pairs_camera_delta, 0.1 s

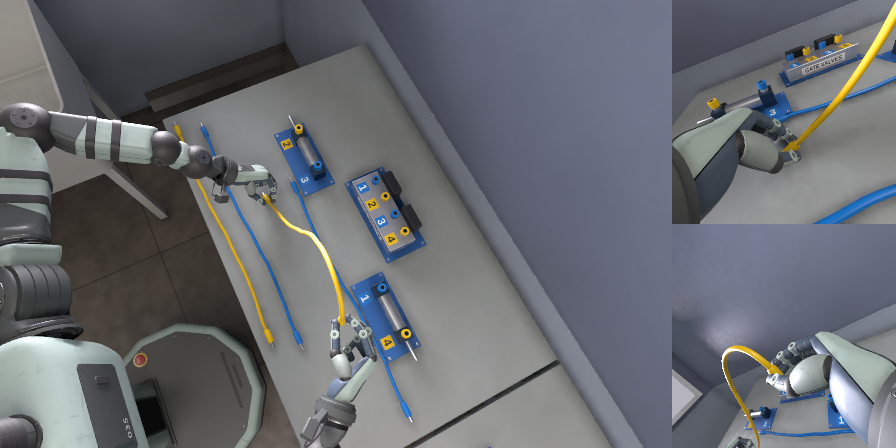R 12 160 694, -33 -90 30, 94 -30 14, 8, tips 13 29 105, 20 49 106, 5 49 106, -9 36 46. L -165 -61 1050, 26 66 71, -81 55 -22, 8, tips 12 -28 104, 20 -48 106, 5 -49 105, -9 -35 48. Base. Camera 1009, 5 -31 -95

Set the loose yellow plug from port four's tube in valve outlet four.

R: position x=+0 y=+0 z=+0 grip=-8 thumb thumb_x=+3 thumb_y=+20 thumb_z=-8 index index_x=-2 index_y=-11 index_z=-4 middle middle_x=+0 middle_y=-10 middle_z=-5 ring ring_x=+0 ring_y=+0 ring_z=+0 | L: grip=-8 thumb thumb_x=+4 thumb_y=-21 thumb_z=-8 index index_x=-3 index_y=+12 index_z=-5 middle middle_x=+0 middle_y=+10 middle_z=-4 ring ring_x=+0 ring_y=-1 ring_z=-1 | base forward=+0 left=+0 turn_left=+0.0
